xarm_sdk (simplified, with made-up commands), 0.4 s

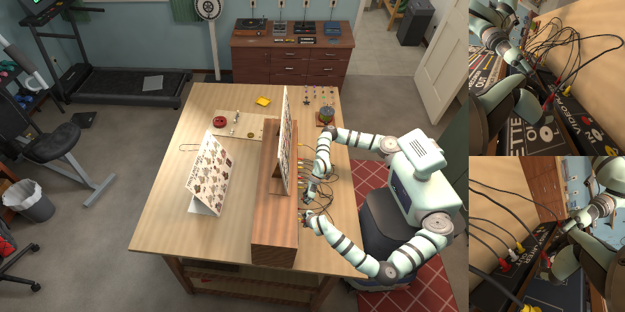R 592 -54 163, 47 -9 -88, 20 98 0, 3, tips 15 27 91, 15 48 92, 5 38 52. L 618 67 161, 34 -8 -94, 22 97 -1, 2, tips 15 -28 91, 15 -48 92, 5 -38 53. Base. Camera 918 687 1413, 0 -65 -76, -100 7 -6
right.set_servo_cartesian([592.2, -53.9, 162.8, 179.8, 28.4, 168.6])
right.set_gripper_position(30)
right.move_thumb(14.7, 27.4, 90.8)
right.move_index(15.4, 47.7, 92.0)
right.move_middle(5.3, 38.1, 52.3)
left.set_servo_cartesian([618.3, 66.9, 160.7, -179.7, 20.7, 167.1])
left.set_gripper_position(26)
left.move_thumb(15.2, -28.1, 90.7)
left.move_index(15.3, -48.2, 91.7)
left.move_middle(5.1, -38.1, 52.6)
base.move(0.0, 0.0, 0.0)

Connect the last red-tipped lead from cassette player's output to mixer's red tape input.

right.set_servo_cartesian([597.6, -54.3, 163.3, 180.1, 28.1, 168.3])
right.set_gripper_position(0)
right.move_thumb(15.6, 31.8, 88.7)
right.move_index(16.3, 42.7, 89.6)
right.move_middle(5.3, 37.3, 52.9)
left.set_servo_cartesian([624.0, 66.3, 161.1, -179.8, 21.1, 166.1])
left.set_gripper_position(0)
left.move_thumb(15.8, -32.5, 89.2)
left.move_index(16.1, -44.2, 89.6)
left.move_middle(5.1, -37.6, 52.7)
base.move(0.0, 0.2, 0.0)
